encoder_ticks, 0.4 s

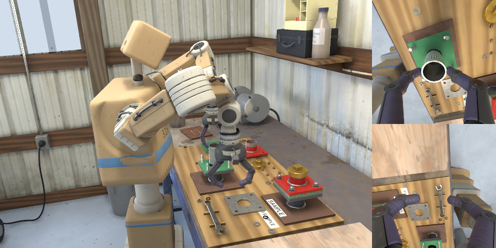R joints 136 46 -122 131 -72 25 -9, 300 -301 239, 0 0 -100, -100 1 0, 47, tips 0 -33 130, 0 31 131. L joints 121 17 -110 126 -65 17 12, 297 150 195, 0 1 -100, 100 -8 0, 44, tips 0 31 146, 0 -30 147. Torso joints 582. Base. Camera 171 -1174 740, 1 95 -32, 100 -3 -7
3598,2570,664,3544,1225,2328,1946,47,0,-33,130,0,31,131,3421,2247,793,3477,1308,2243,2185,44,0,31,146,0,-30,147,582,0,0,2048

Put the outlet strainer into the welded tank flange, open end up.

3597,2570,664,3543,1225,2328,1946,47,0,-33,131,0,31,131,3421,2248,793,3476,1308,2243,2183,29,0,25,145,0,-22,145,582,0,0,2048
